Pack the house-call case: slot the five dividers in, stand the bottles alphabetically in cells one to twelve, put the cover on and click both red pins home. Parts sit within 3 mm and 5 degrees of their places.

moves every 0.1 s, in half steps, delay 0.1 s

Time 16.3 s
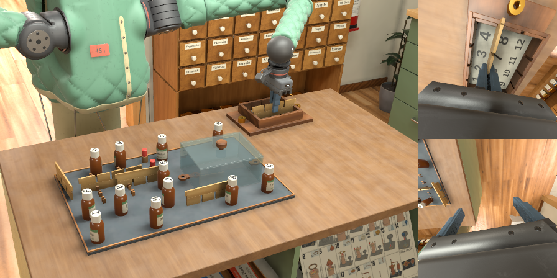C530 R352646515500600500418500443110e257601597 L557705662500600501452499588004e584633784

L499508503
L499506503498500501513
hold
L501498502500500500500
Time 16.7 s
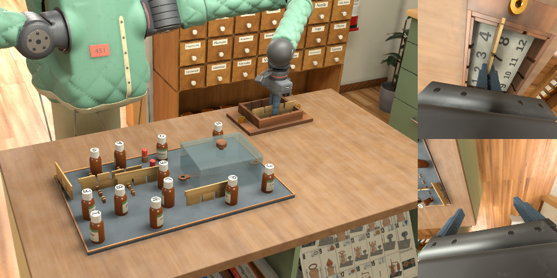C530 R352646515500600500418500443110e257601597 L557707662500600500452500588004e584634785

hold
hold
L499498503
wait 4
L498500501
hold
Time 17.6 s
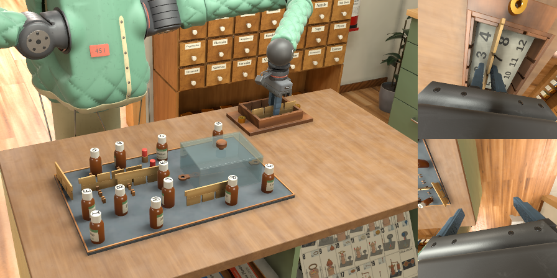C530 R352646515500600500418500443110e257601597 L557706662500600500452500588017e584634784

hold
L501498502
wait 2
L499486503
L499474503
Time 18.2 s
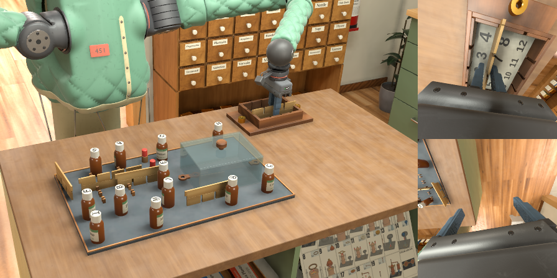C530 R352646515500600500418500443110e257601597 L557706662500600500452500588017e584634784

L499460503
L497448499500502500500
L490444494500508500500e502476486
L482446486500512500500e504470476
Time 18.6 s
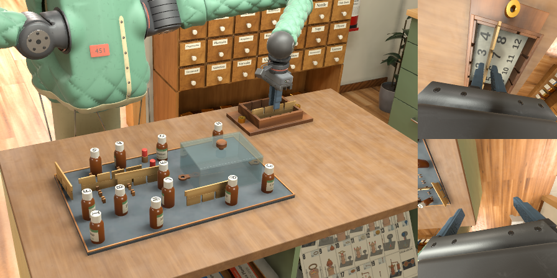C530 R352646515500600500418500443110e257601597 L557697662500600500454500589017e583631784

L478440482500516500500e504468467
L474436479500520500510e504466463
L467438473500524500500
L460446468500530500500
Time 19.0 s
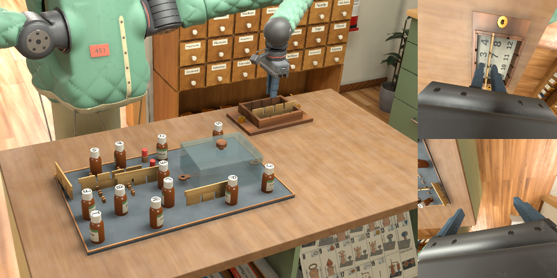C530 R352646515500600500418500443110e257601597 L551685657500600500466500594017e584624778

L455462462500534500500
L451474457500536500500
L448484456500538500500e504462429
L451490457498538501500
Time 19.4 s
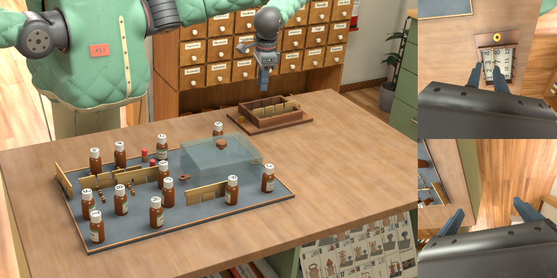C530 R352647514500600500418500443110e257601597 L541678648501600501491500600027e585617765

L449492458498538501500
L449494458501538502500
L451496457500538500500
L451498457498536501500e495476425
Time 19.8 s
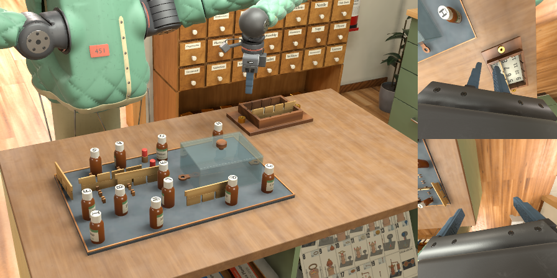C530 R352646515500600500418500443110e257601597 L530676638500600501520499598027e585612750

L451498457498538501500
L449496458500538500500
L450498460500538500500
L451498457498538501500
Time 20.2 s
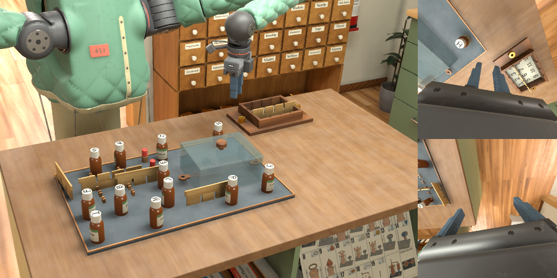C530 R352647514500600500418500443110e257601597 L519676628501600500547499588027e583608734

L452498459498536501500e486488425
L449498458500538500500
L449498458500538500500
L449498458501538502500
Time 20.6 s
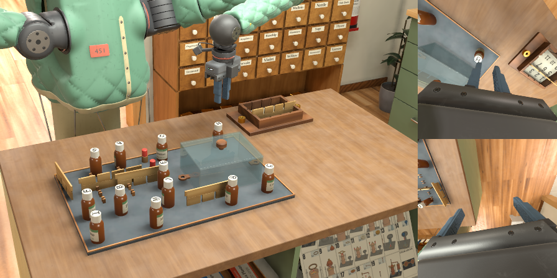C530 R352646515500600500418500443110e257601597 L508676618501600500570499572027e580605719

L452498459498538501500
L451498457498538501500e477498424
L452498459500536500500e475496425
L449496458500538500500e475502423
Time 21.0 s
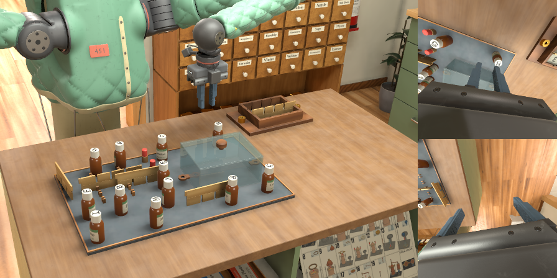C530 R352647514500600500418500443110e257601598 L497677609500600500587500549027e576604704

L448498456498538501500e473506424
L451498457498538501500
L452498459500538500500
L452498459500536500500
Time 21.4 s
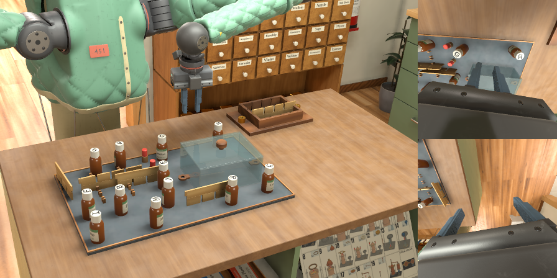C530 R352647514500600500418500443110e257601598 L486677599500600500597500522027e570605690

L449496458498538501500e466510428
L449496458498538501500e465510430
L450498460500538500500e463510431
L451500457500538500500e460514430
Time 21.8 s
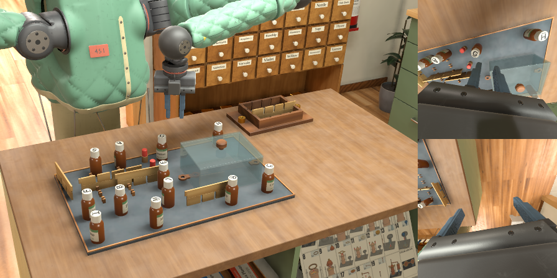C530 R352646514500600500418500443110e257600598 L475677589500600500600500494027e563606676

L451498457498538501500e460516435
L451500457498538501500e457518434
L449500458500538500500
L449500458500538500500
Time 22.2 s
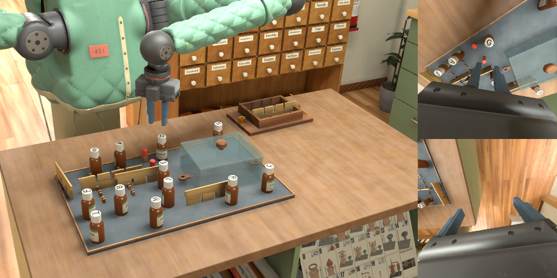C530 R352646514500600500418500443110e257600598 L464677579500600500594500466027e555608664

L449500458498538501500
L452504459498536501500e455520442
L452506459498536501500e450518442
L452506459500538500500
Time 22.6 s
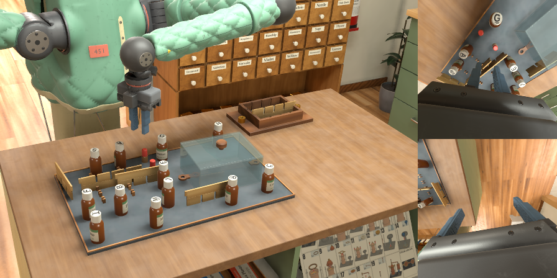C530 R352647514500600500418500443110e257600598 L453678569500600500581500441027e546611653

L449510458500538500500
L452516459498536501500
L459520464498532501500
L467520473497526499500e460522462
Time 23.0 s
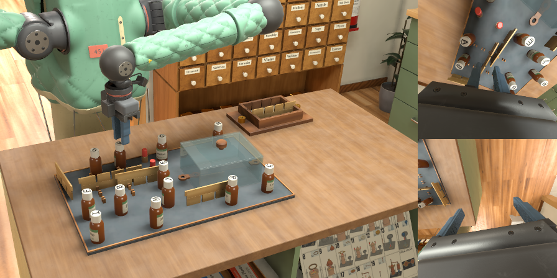C530 R352647514500600500418500443110e257600598 L443681560500600501561501421027e537617642

L472520478497522499500e461518465
L475514481500518500500
L480516485500514500500
L487518491498510501500
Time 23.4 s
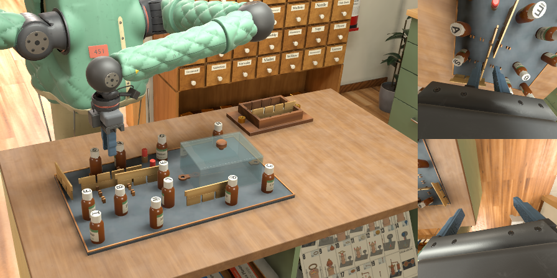C530 R352646515500600500418500443110e257600598 L436686554500600501548500412027e531619637

L495514498
L498506501
L499500503500500500500
hold
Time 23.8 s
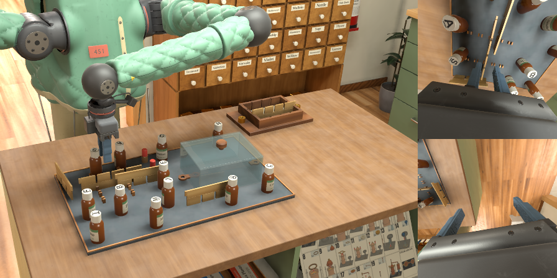C530 R352646514500600500418500443110e257600598 L435689553500600500545500411027e530621637

hold
L502512504
L502528504
L502546504e491530486
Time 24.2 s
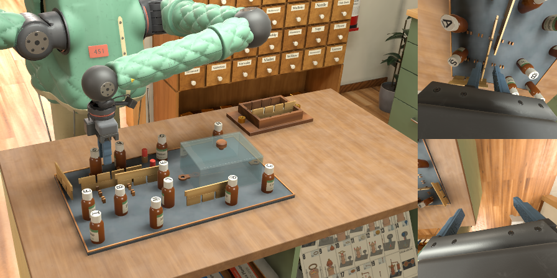C530 R352646515500600500418500443110e257600598 L435692553500600500545500411027e530623636

L500556504e491534486
L500560504e490540485
L500558504e490544485
L501536502e493530490
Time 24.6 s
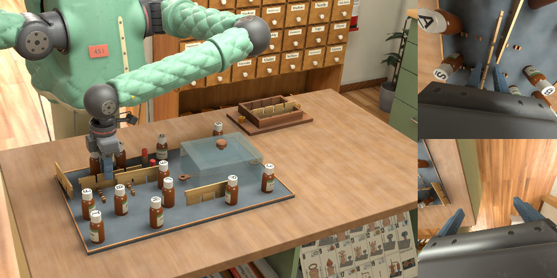C530 R352646514500600500418500443110e257600598 L435705553500600500545500411027e530629635

L501520502
hold
L500498504
L500496504500500500474
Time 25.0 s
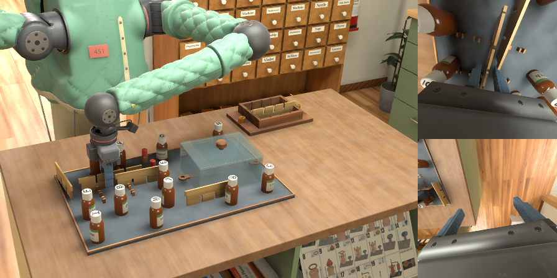C530 R352646515500600500418500443110e257600598 L435708553500600500545500411027e530631634

hold
hold
hold
hold
